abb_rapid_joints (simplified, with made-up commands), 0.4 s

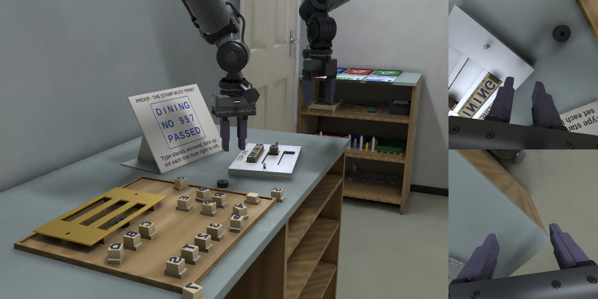R joints 33 70 -72 127 -69 -35 -7, 249 -309 113, 0 0 -100, -59 -81 0, 74. L joints 69 30 -112 106 -63 -26 113, 338 129 71, 0 0 -100, 76 65 0, 29. Torso joints 579. Base. Camera -116 1145 382, 41 -87 -28, -91 -42 -1
T_ROB_R: MoveAbsJ [33.1,70.3,-72.0,126.9,-68.9,-35.2,-7.2], v10, fine, tool0;
T_ROB_R: g_MoveTo 74.0;
T_ROB_L: MoveAbsJ [69.3,29.6,-112.2,105.6,-62.6,-25.9,113.5], v10, fine, tool0;
T_ROB_L: g_MoveTo 28.9;
Set_torso [578.7];
Set_base [0.0,0.0,0.0];

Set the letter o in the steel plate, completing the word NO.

T_ROB_R: MoveAbsJ [33.1,70.3,-72.0,126.9,-69.0,-35.2,-7.2], v10, fine, tool0;
T_ROB_L: MoveAbsJ [69.8,45.0,-110.9,104.1,-58.2,-22.0,118.4], v300, fine, tool0;
Set_base [-0.1,0.1,0.0];
